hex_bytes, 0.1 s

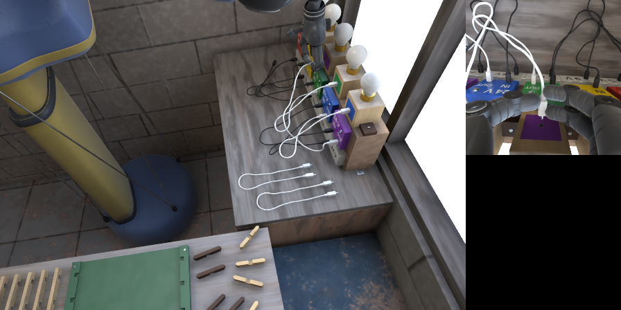R 201 688 854, 8 100 1, -12 0 99, 4, tips 0 -15 158, 15 9 159, -15 13 159. Camera 1683, -8 81 58, 100 10 0

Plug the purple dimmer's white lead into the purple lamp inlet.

7DD8068097ED8187F7FFF800800800800800800800800800
